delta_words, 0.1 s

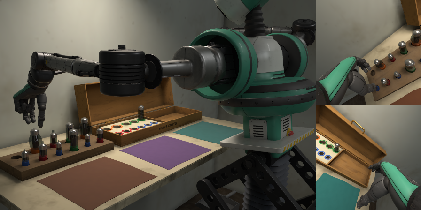R 215 170 1490, 0 100 0, -73 0 68, 96, tips 15 -12 123, 21 106 124, 4 106 125, -13 107 122, -28 104 102. L -382 266 946, -1 100 -1, 77 0 -64, 42, tips 15 -18 125, 24 -76 125, 6 -75 125, -10 -40 66, -21 -39 59. Base. Camera 1209, 0 21 98, 100 -2 0

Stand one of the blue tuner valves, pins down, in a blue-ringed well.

R right 0 L left 19 down 13 near 30 tipaway 0 close 1t500500500i500500500m500500500r500500500l500500500 B500500500
